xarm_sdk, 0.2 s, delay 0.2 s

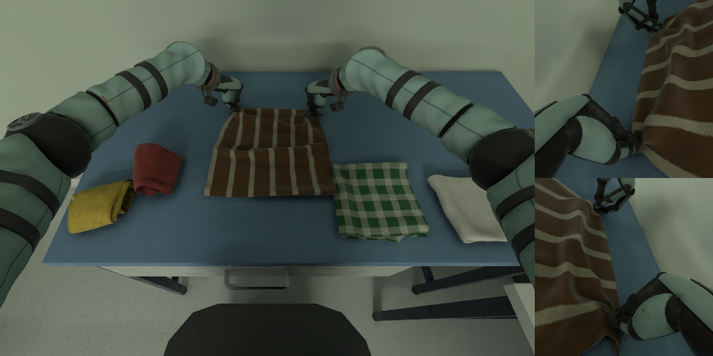R 674 -127 813, 0 -1 -100, 73 68 0, 0, tips 12 42 102, 18 37 104, 4 36 104. L 689 92 813, 0 0 -100, -68 73 0, 0, tips 11 -37 104, 17 -36 103, 3 -40 106. Base. Head 0 48. Camera 167 0 1298, 52 0 -86, 0 -100 0
right.set_servo_cartesian([674.1, -127.1, 812.5, -179.9, 0.3, 132.8])
right.set_gripper_position(0)
right.move_thumb(11.6, 42.2, 102.0)
right.move_index(17.8, 37.4, 103.8)
right.move_middle(3.5, 36.5, 104.4)
left.set_servo_cartesian([688.7, 92.0, 813.0, -179.8, 0.1, -137.1])
left.set_gripper_position(0)
left.move_thumb(11.4, -37.2, 103.6)
left.move_index(17.5, -35.8, 103.2)
left.move_middle(2.8, -40.3, 105.9)
base.move(0.0, 0.0, 0.0)
head.move(0.0, 48.0)

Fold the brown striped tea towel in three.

right.set_servo_cartesian([668.6, -127.2, 827.4, -182.0, 0.2, 132.1])
right.move_thumb(15.9, 63.1, 90.0)
right.move_index(15.0, 20.6, 94.0)
right.move_middle(4.6, 28.1, 99.2)
left.set_servo_cartesian([684.4, 93.0, 828.7, -178.0, 0.1, -136.2])
left.move_thumb(16.4, -63.2, 89.2)
left.move_index(14.9, -20.6, 94.4)
left.move_middle(4.2, -28.0, 98.6)
base.move(0.0, 0.1, 0.0)
head.move(0.0, 47.9)
